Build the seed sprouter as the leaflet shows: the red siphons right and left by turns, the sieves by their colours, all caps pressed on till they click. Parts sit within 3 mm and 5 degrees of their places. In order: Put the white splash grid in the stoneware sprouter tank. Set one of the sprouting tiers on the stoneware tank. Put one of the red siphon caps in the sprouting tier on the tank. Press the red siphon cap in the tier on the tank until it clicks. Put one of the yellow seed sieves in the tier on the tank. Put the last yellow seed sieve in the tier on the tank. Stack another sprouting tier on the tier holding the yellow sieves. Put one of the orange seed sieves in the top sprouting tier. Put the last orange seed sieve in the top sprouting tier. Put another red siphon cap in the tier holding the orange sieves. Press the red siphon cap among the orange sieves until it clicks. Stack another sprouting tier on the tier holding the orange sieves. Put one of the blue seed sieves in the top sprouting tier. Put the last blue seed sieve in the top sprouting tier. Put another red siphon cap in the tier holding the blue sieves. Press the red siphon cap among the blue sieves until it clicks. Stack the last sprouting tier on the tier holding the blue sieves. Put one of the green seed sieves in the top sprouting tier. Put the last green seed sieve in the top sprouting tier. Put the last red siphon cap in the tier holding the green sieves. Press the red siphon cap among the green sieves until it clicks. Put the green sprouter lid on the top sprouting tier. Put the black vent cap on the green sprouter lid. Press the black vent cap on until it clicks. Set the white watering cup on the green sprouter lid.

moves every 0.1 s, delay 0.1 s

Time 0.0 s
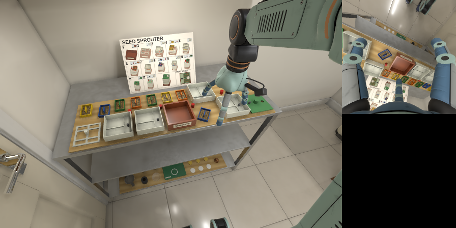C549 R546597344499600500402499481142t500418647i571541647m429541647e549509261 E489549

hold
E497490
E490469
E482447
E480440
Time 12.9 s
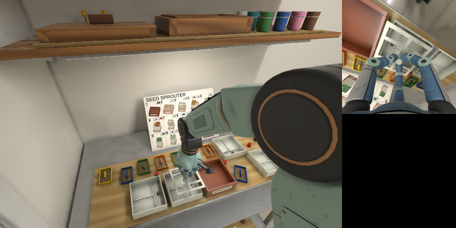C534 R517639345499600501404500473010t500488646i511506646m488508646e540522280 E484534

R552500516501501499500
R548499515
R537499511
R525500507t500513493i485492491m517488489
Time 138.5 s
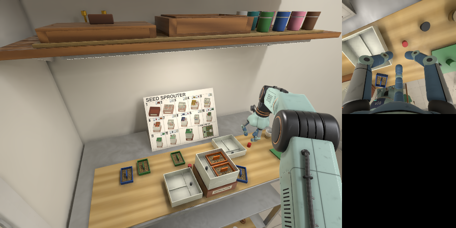C534 R608639404499599510585506448031t500476647i520512647m479512647e577561318 E484534

R506503505
hold
hold
hold
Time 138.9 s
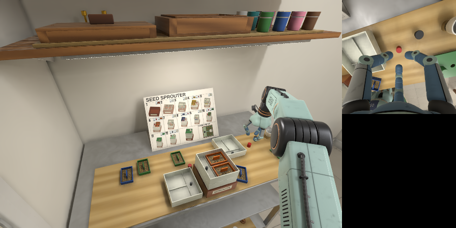C534 R611641407499599511588506452031t500476647i520512647m479512647e579567320 E484534

hold
hold
hold
R500506500
R500513500
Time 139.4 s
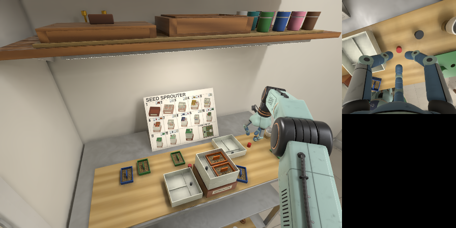C534 R611641407499599511588506452031t500476647i520512647m479512647e579567320 E484534

R500521501499500499500
R500527501
R500526500
R500520500
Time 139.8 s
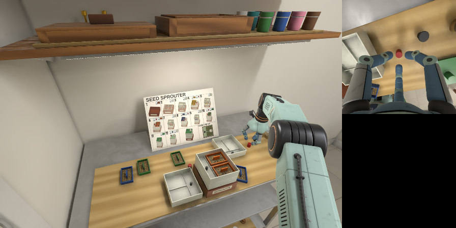C534 R611651407500600510588505452031t500476647i520512647m479512647e579570322 E484534

R500515500
R500511500
R500506500
hold
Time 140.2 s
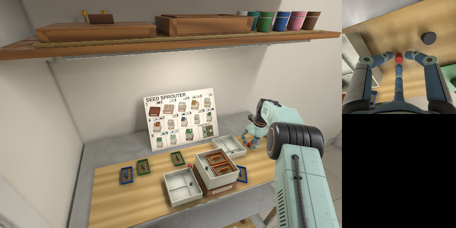C534 R611657407500600510588505452031t500476647i520512647m479512647e580573323 E484534

hold
Rt500505500i495497500m505497500
hold
Rt500505500m505497500
Rt500505500i495497500m505497500
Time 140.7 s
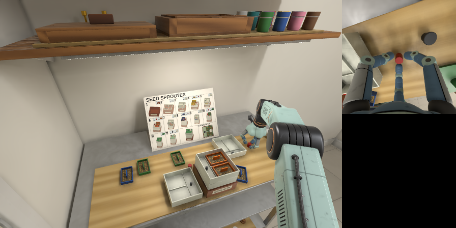C534 R611657407500599510588505452024t500480647i517510647m482510647e580573323 E484534

Rt500505500i495497500m505497500
Rt500505500i495497500m505497500
Rt500501499i497499498m503498498
Rt500504498i493496496m507496496
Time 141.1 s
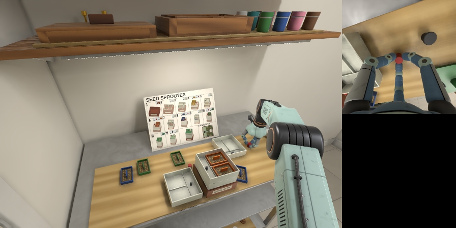C534 R611657407500599510588505452016t500484647i514508648m486508648e580573323 E484534

Rt500508496i490494494m511494494
Rt500509496i489494494m512494494
hold
hold
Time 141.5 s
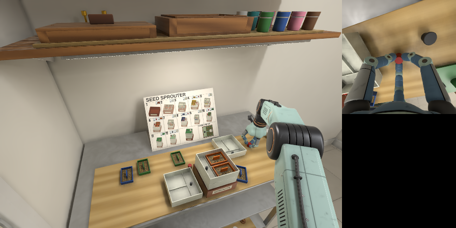C534 R611657407500599510588505452014t500485646i513507646m488507647e580573323 E484534

R500496500
R500490500m510493494
R500480500
R500470500
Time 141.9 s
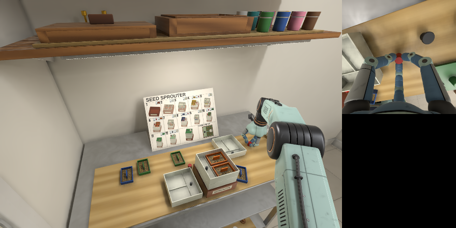C534 R611654407500600510588505452014t500485646i513507646m487507647e580572322 E484534

R500468500
R500475500
R500485500
R500495500
